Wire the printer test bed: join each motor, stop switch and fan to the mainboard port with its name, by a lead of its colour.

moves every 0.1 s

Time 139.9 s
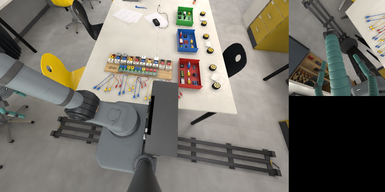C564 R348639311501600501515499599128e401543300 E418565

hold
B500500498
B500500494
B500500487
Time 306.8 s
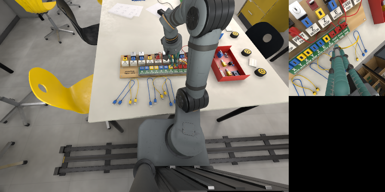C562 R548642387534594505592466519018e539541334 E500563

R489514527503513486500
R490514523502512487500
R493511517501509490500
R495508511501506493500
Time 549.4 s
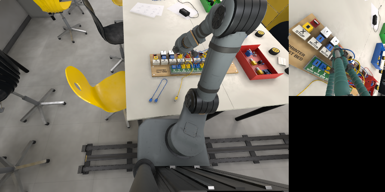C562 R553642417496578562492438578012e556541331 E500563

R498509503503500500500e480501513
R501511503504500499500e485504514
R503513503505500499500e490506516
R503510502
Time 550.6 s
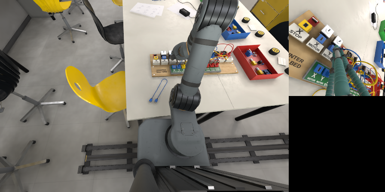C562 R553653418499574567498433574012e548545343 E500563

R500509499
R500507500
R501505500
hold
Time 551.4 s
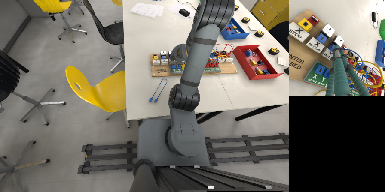C562 R553655419499574568498432574012e548547345 E500563

R500500500
R500499500
R500498500
R499499501
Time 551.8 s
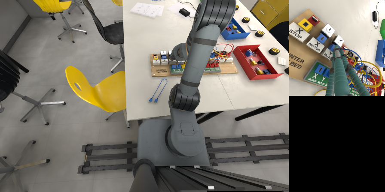C562 R553654418499574567498433574012e548546344 E500563

R499502501
R499504500
R501504500
R501504500
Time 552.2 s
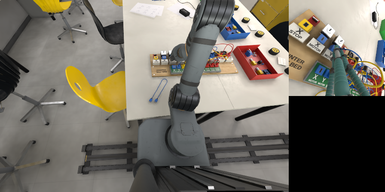C562 R553655419499574567498433574012e548547345 E500563

hold
hold
R501505500
R501507501
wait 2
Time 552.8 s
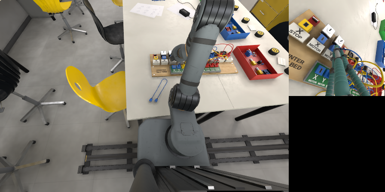C562 R553655419499573568498432573012e548547346 E500563

R500503500498497497500
R500500500498494495500
R500497500499495496500
hold
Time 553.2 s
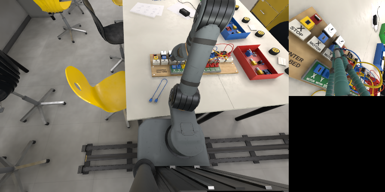C562 R552655418498575566491434574012e548547344 E500563

R500498500501499499500
R500501500
R500505500
R501506500
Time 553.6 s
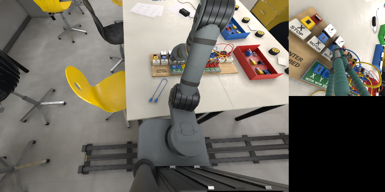C562 R552655418498574567489433573012e548547345 E500563

hold
hold
R501501500
R501498499
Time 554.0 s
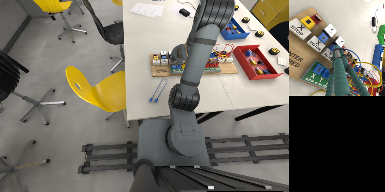C562 R552655418498574567489433573012e548547345 E500563

R501497500
hold
R501500500
R500503500
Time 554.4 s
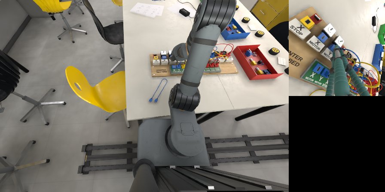C562 R553654418498574567489433574012e548546344 E500563

R500505500
R500505500
R501505500
hold
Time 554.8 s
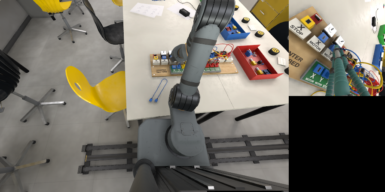C562 R553655419498574568489433573012e548547346 E500563

hold
hold
R501505500
R501506500
hold
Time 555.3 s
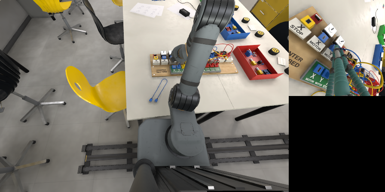C562 R553655419498573568489432573012e548547346 E500563

hold
R501507500
R501509500
hold
hold
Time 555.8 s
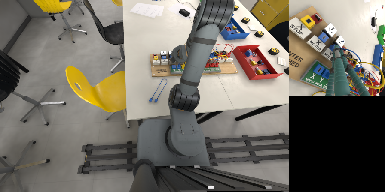C562 R553656419498573568489432572012e549548347 E500563

hold
R501509500
R501510500
R501510500
hold
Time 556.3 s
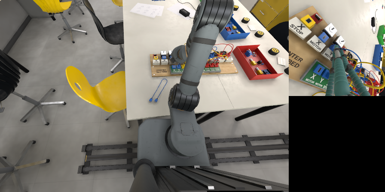C562 R553656419498573569489432572012e549548347 E500563

hold
hold
R501510500
R501511500
R501511500
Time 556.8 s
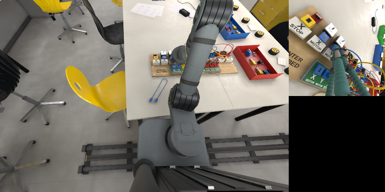C562 R553656419498573569489432572012e549549348 E500563

hold
hold
R501504500
R501499500
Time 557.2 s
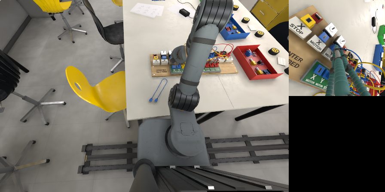C562 R553657419498573569489432572012e549548348 E500563

hold
hold
R501503500
R501507500
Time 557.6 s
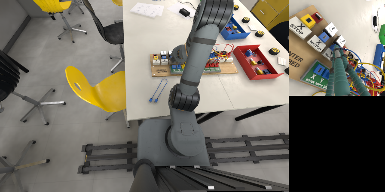C562 R553657418498574567489433573012e548548347 E500563

R501510501
R501512501
R501513501
hold
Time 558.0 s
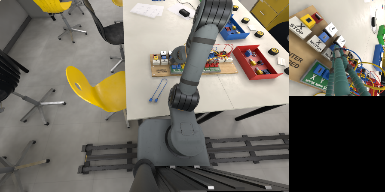C562 R553657419498572569489431572012e549549349 E500563

R501512501
R501510501
R501505500
R501501499
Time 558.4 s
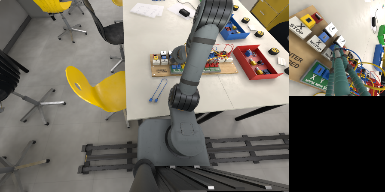C562 R553657419498573568489432573012e549548347 E500563

R501500499
hold
hold
R501500499499500500510
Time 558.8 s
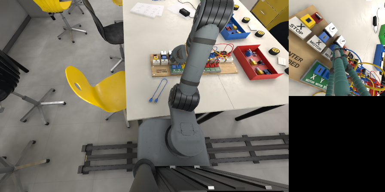C562 R553657418498574567489433573012e548548346 E500563

R501500499499500500505
hold
hold
R499498498500500500512
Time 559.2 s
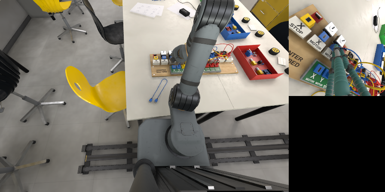C562 R553657418498575567489434574018e549548346 E500563

R500494495
R499489492497501500500
R498484489493502500500
R496484489491503500500
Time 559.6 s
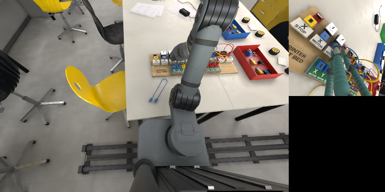C562 R552652415499578563490437577030e547544340 E500563

R497488490491503500500
R497492493491503500500
R498493494491503500500
R497492491490504500500
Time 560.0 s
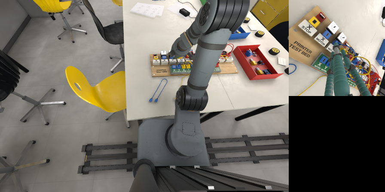C562 R552647412503585552494448585030e549541334 E500563

R493490483486505500500
R486490476483505501500
R482491474481505502500
R482492472480506503500
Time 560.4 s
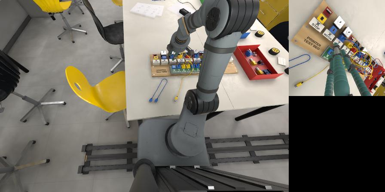C562 R548643403506595532502468595030e551541331 E500563

R482494470481506503500
R481496468481506503500
R480498466481506503500
R480500466481506504500
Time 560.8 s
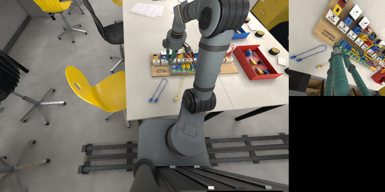C562 R540640389503600504513495599030e547542334 E500563

R479502465481507504500
R480503465481507504500
R479505465481506505500
R480507465481507505500
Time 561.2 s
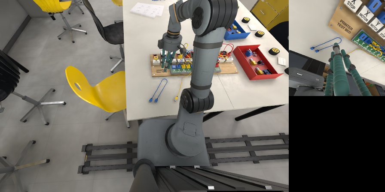C562 R532640376497598480521520596030e544544339 E500563

R481509466482507505500
R482510467482507506500
R483511469482507507500
R484513471482507507500
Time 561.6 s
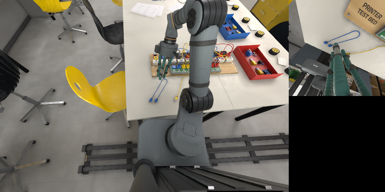C562 R523645360484587453528549582030e543549346 E500563

R485515473483507507500
R487517476483507507500
R489518479483507507500
R491519483484507508500
